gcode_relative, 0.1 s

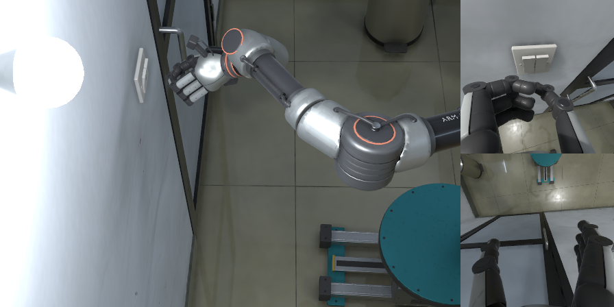R 599 -156 1406, 0 0 -100, 0 100 0, 126, tips 0 -75 145, 23 74 147, 0 74 147, -23 74 147. L 771 128 1259, 83 -18 -53, -22 -98 0, 0, tips 0 0 145, 23 -11 109, 0 -12 108, -23 -11 109. Camera 521 1107 2553, 8 -52 -85, -100 -8 -4

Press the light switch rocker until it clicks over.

T2 G91 G1 X9.4 Y1.2 Z2.3
